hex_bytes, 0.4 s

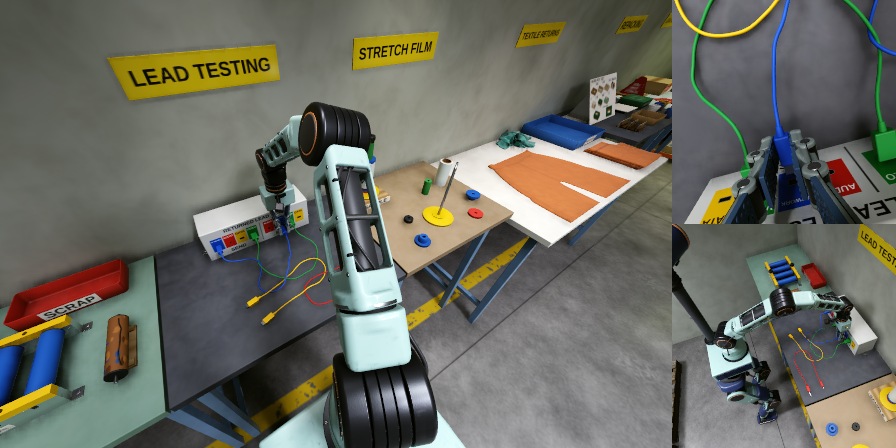R -189 612 641, -3 100 4, -86 -1 -50, 15. Base. Camera 683, 0 68 73, 100 0 0

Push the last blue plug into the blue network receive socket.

7AC7FD80481880E7E1FFF800800800
